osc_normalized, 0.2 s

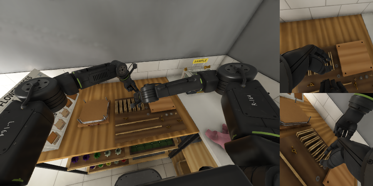R 482 -62 939, 0 0 -100, 96 26 0, 11, tips 13 23 105, 13 56 105, 5 36 62, -8 34 56, -18 33 50. L 564 -73 971, -45 -57 -69, -75 -17 64, 13, tips 13 -26 104, 20 -52 105, 5 -53 105, -8 -34 55, -18 -33 50. Base. Head -10 46. Camera 134 -15 1399, 69 -12 -72, -17 -99 0

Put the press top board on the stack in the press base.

[0.000, -0.002, 0.000, 0.000, 0.000, 0.000, 0.73, 0.000, 0.000, 0.000, 0.000, 0.000, 0.000, 0.000, 0.000, 0.000, 0.000, 0.000, 0.000, 0.000, 0.000, 0.000, 0.019, -0.207, -0.004, -0.055, 0.204, 0.403, 0.66, 0.000, 0.000, 0.000, 0.000, 0.000, 0.000, 0.000, 0.000, 0.000, 0.000, 0.000, 0.000, 0.000, 0.000, 0.000, 0.000, 0.000, 0.000, 0.000, 0.000]
